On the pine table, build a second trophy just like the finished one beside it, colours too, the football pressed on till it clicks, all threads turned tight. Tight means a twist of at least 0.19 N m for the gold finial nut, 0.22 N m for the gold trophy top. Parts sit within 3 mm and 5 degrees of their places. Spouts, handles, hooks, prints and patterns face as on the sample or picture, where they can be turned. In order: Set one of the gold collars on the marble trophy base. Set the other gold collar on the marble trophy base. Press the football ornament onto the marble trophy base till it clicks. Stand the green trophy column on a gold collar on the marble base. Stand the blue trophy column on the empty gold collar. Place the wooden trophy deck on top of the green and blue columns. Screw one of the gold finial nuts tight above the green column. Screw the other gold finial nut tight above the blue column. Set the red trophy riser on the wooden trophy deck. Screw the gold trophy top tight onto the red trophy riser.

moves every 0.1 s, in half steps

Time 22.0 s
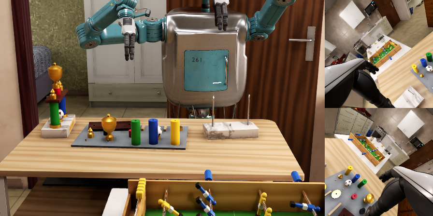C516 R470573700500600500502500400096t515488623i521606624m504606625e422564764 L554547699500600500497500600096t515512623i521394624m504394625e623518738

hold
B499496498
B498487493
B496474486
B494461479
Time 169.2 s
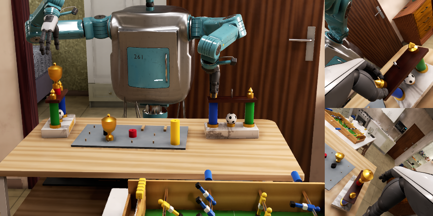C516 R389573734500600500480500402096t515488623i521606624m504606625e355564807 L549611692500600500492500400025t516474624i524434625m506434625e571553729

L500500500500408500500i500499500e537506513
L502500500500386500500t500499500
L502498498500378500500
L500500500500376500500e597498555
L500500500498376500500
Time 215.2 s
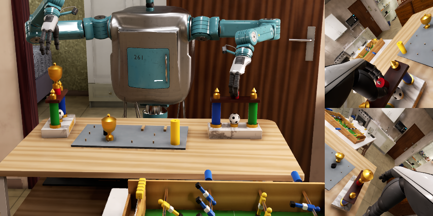C516 R389573734500600500480500402096t515488623i521606624m504606625e355564807 L570610691498600498531502595021t516472624i524435625m506435625e619560775

hold
L500500500
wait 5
Lt501488497i499506498m500505498
Lt500496499i500502499m500502499
Lt500501500i500499500m500499500
Lt500501500i500499500m500499500
Lt500502500i500498500m500498500
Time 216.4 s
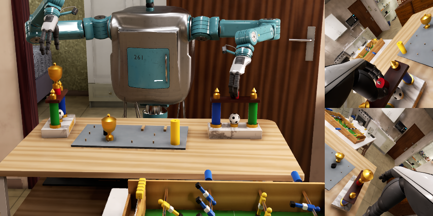C516 R389573734500600500480500402096t515488623i521606624m504606625e355564807 L570609691498600499532502595025t516473624i524434625m506434625e619560775

Lt500502500i500498500m500498500
Lt500504500i500497500m500496500
Lt500503500m500497500
hold
hold
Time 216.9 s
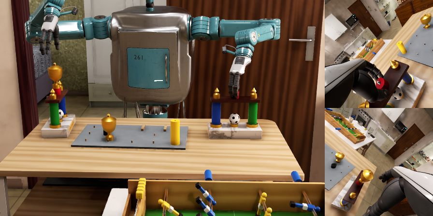C516 R389573734500600500480500402096t515488623i521606624m504606625e355564807 L570610691498600499532502595032t516477624i524430625m507430625e619560775

L500496500t499502500i500497500m500498500
L500482500t499505500i500494500m500495500
L498462500t500502500i500497500m500498500
L483442497t500506500i500494500m500494500
L462432496t500511500i500490500m500490500
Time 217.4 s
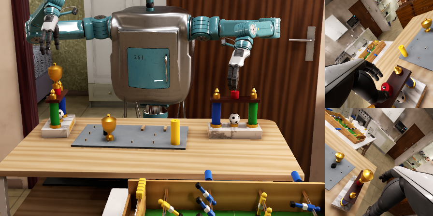C516 R389573734500600500480500402096t515488623i521606624m504606625e355564807 L567601691498600498531502595043t515482624i524424625m507424625e618559775

L425442491500498500500t500516500i500485500m500485500
L391460486500496500500m500488500
L370478484502496500500e444436418
L366490483502496500500
L366496483500496500500
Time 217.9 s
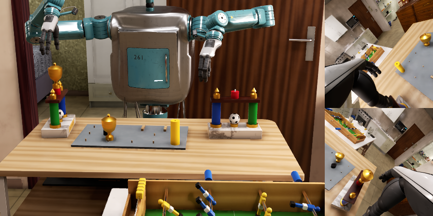C516 R389573734500600500480500402096t515488623i521606624m504606625e355564807 L537593687499600499528501596071t515496624i524411625m507410625e607545756

L366504483500496500500
L366508483500496500500
L366512483500494500500e389472429
L366516485e383478438
L366518485498496500500e375488446
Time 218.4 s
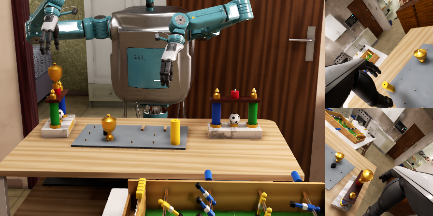C516 R389573734500600500480500402096t515488623i521606624m504606625e355564807 L502596682499600500524500597072t515497624i524410625m507410625e579537736

L368522482498496500500e374504455
L368526482500494500500e368512464
L370532484e368520474
L370536486498496500500e367528487
L376544485498496500500e369540497
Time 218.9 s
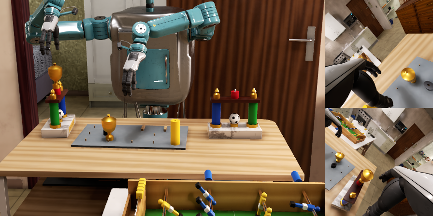C516 R389573734500600500480500402096t515488623i521606624m504606625e355565806 L468604678500600500520500598072t515497624i524410625m507410625e544541728

L385550485500496500500
L410554488
L437556491e431564510
L468546492e466554505
L489534496e488538500
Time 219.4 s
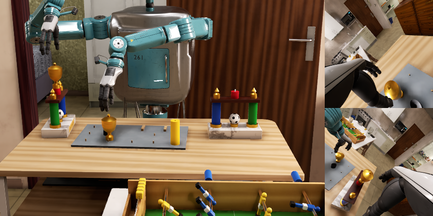C516 R389573734500600500480500402096t515488623i521606624m504606625e355564807 L450617675500600501518499598072t515497624i524410625m507410625e521555730

L498516498
hold
hold
L502500500
hold
L502506500
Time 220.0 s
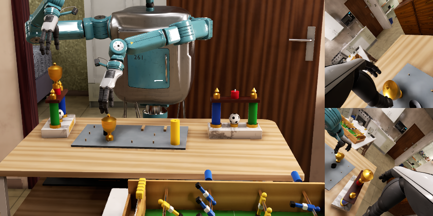C516 R389573734500600500480500402096t515488623i521606624m504606625e355564807 L450618675500600500518500598072t515497624i524410625m507410625e521557729

L502516500
L502532502e504530497
L502548502e504550497
L502554500e500556500
L502546500498500500500e500550502
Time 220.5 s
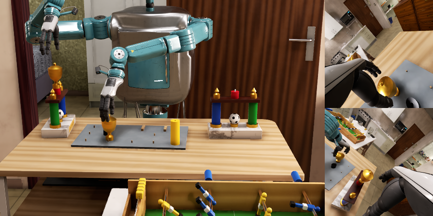C516 R389573734500600500480500402096t515488623i521606624m504606625e355564807 L450627675500600500518500598072t515497624i524410625m507410625e521566729

L500534500e501538504
L500524500e501526504
L500514500e498516502
hold
hold
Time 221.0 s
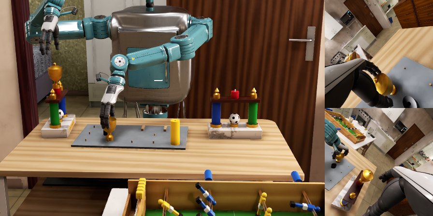C516 R389573734500600500480500402096t515488623i521606624m504606625e355564807 L451633675500600500518500598072t515497624i524410625m507410625e521572730

hold
Lt500495500i499505500m500505500
hold
Lt500495500i500505500m500505500
Lt500495500i500505500m500505500
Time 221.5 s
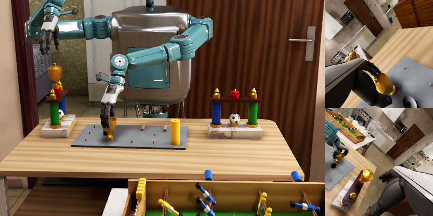C516 R389573734500600500480500402096t515488623i521606624m504606625e355564807 L451633675500600500518500598061t515492624i524416625m507415625e521572730

Li500505500m500505500
Lt500496500i500505500m500505500
Lt500496500i500505500m500505500
Lt500496500i500505500m500505500
Lt500501500i501500500m500505500
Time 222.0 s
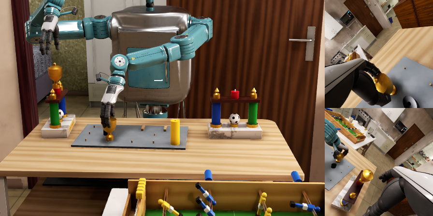C516 R389573734500600500480500402096t515488623i521606624m504606625e355564807 L451633675500600500518500598051t515488625i524422625m507422626e521572730

Lt500498500i500501500m500501500
Lt500491499i499504499m500503499
Lt501484498i499507499m500505498
L500494500t501483498i499507499m500507498
L500482500t501483498i499509499m500508498
L502462502e509494494
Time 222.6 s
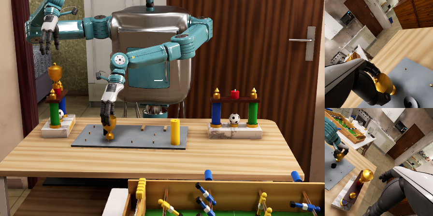C516 R389573734500600500480500402096t515488623i521606624m504606625e355564807 L451630675500600499518501598048t515486624i524423625m507423625e522571730

L509438502500496500500
L527418503500488500500
L548402506500478500500
L573402509500466500500
L592410512502454500500e554448487
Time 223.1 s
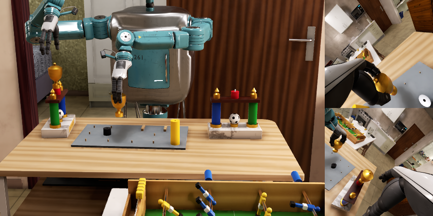C516 R389573734500600500480500402096t515488623i521606624m504606625e355564807 L463608677499600499499501600048t515486624i524423625m507423625e531563726

L605424513502446500500e560444492
L613434513502442498500e560452496
L619442514502442498500e561462498
L621448514502442498500e564456503
L624454515500442498500e568432513
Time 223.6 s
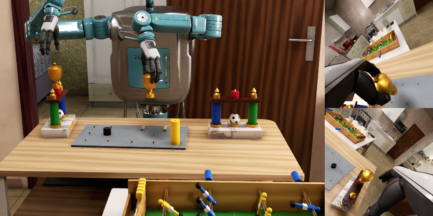C516 R389573734500600500480500402096t515488623i521606624m504606625e355564807 L493592681500600499450501587048t515486624i524423625m507423625e548551725

L626460517500442498500e568420521
L628464516502442500500e568418531
L630468514502442500500e563424536
L632472516502442500500e558428541
L632478516502440500500e552436544
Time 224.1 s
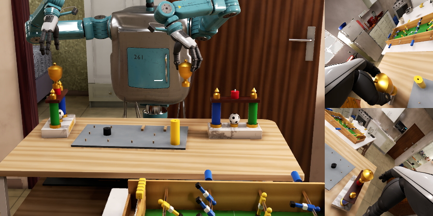C516 R389573734500600500480500402096t515488623i521606624m504606625e355564807 L526583685500600499414501551048t515486624i524423625m507423625e565531734

L632480516502440500500e555458540
L632486516500442498500e562486532
L632492516500448498500e567506527
L628498514502458498500e570512531
L611508514502470500500
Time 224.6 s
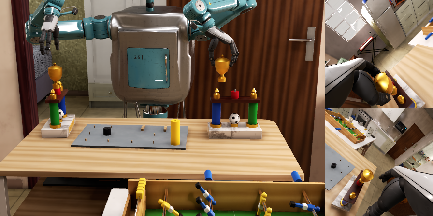C516 R389573734500600500480500402096t515488623i521606624m504606625e355564807 L559581690501600500400501508048t515486624i524423625m507423625e582527743

L588520512500484500500
L559526508500492498500
L527526503
L506520501
L500510500
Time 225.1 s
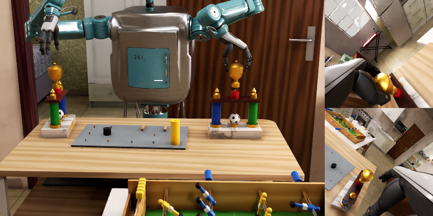C516 R389573734500600500480500402096t515488623i521606624m504606625e355564807 L570586691501600500400501503048t515486624i524423625m507423625e591532746

hold
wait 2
L498500500
L498502500498500502500
L498506500496500503500
L498508500
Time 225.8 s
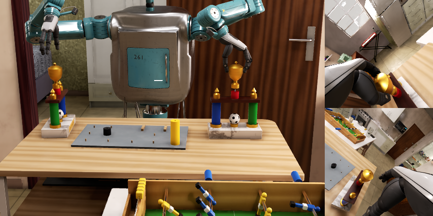C516 R389573734500600500480500402096t515488623i521606624m504606625e355564807 L570587691500600498400500503048t515486624i524423625m507423625e592532747

L500508500
L500510500
L500510500
L500510500
L500508500
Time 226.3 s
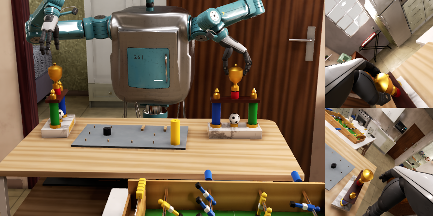C516 R389573734500600500480500402096t515488623i521606624m504606625e355564807 L570590691500600499400500503048t515486624i524423625m507423625e592533746

L500508500
L498510500
L500500500
hold
hold
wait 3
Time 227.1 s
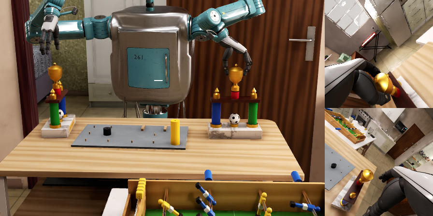C516 R389573734500600500480500402096t515488623i521606624m504606625e355564807 L570590691500600498400500503048t515486624i524423625m507423625e592533746

L498500498502516500500
L497500496504538501500
L497500496502572502500t500484498i500509499m499508499
L497500496500602502500
L496502499500618502500
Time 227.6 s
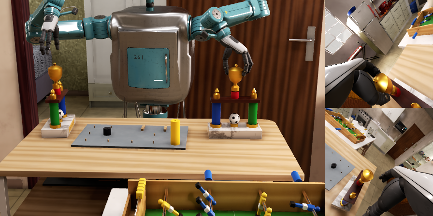C516 R389573734500600500480500402096t515488623i521606624m504606625e355564807 L570590691499600501412499548048t514486624i524423625m506423625e601536753

L498502498500620500500
L498502498498620500500
L498502500498618502500
L498502500500614502500
L498502498500608500500
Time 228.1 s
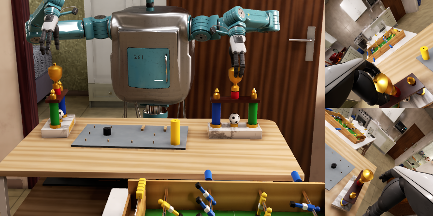C516 R389573734500600500480500402096t515488623i521606624m504606625e355564807 L570590691500600500500500600048t513486624i524423625m506423626e616552771

L496502501500606500500t504484498
L498502500500604502500
L498502500500604500500
L498500500500606500500
L496502501502610500500
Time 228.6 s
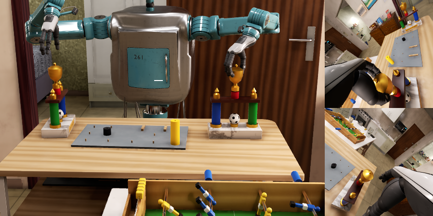C516 R389573734500600500480500402096t515488623i521606624m504606625e355564807 L569590690500600500581500559048t515486624i524423625m506424626e615553768

L496502501500616500500
L496502503500620500500
L498502502500620500500
L498502502500612500500
L498502502500588500500e429488435
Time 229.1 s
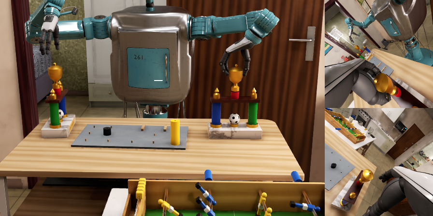C516 R389573734500600500480500402096t515488623i521606624m504606625e355564807 L569590691499600500592501460048t516487625i524423625m506424626e598549746

L498500502500566498500t500483497i499508499
L500500502499554496500
L500502500502552498500e451482471
Re500500500 L498502500502548498500t499491499i500504499m500503499e448464476
Re500500500 L500502500500544498500t500500501i501500500m500501500e450456484
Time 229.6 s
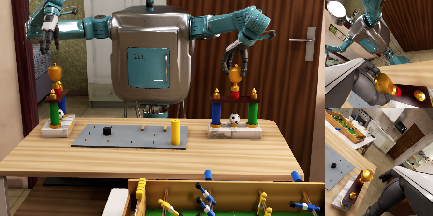C516 R389573734500600500480500402096t515488623i521606624m504606625e355564807 L569590691499600500560501420048t517487624i524423625m506424626e585544737

L500500500500524498500t500501500i500499500m500499500
L502500500500490498500t500501500i500498500m500498500
L502502500500448498500t500502500i499498500m500497500e546508525
L502502502500408498500t500502500i500497500m500497500e585522548
Re500502498 L504500501502386500500t500503500i500497500m500496500e606528570
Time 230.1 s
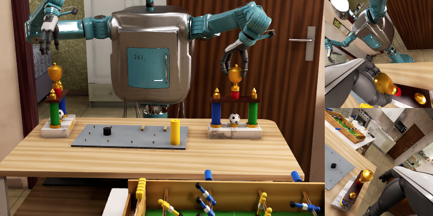C516 R389573734500600500480500402096t515488623i521606624m504606625e355564807 L569590691500600500577500437054t517490625i524420625m506421626e590542741

L504498499500378500500t499501500i500497500m500495500
L502494500500376500500t499499500
L500500502500374500500
L500500498500380500500m501500500
L500500500498388502500
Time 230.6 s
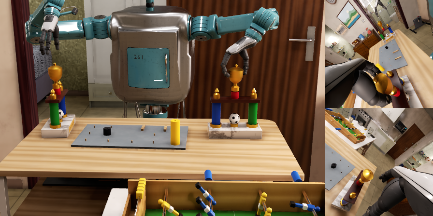C516 R389573734500600500480500402096t515488623i521606624m504606625e355564807 L569590690501600501591498540058t516490625i524418625m506417626e612549764

L500498500498394502500t499499500
L500498500498396500500
L500500500500398500500
L500500500498396500500
L500500500500394500500
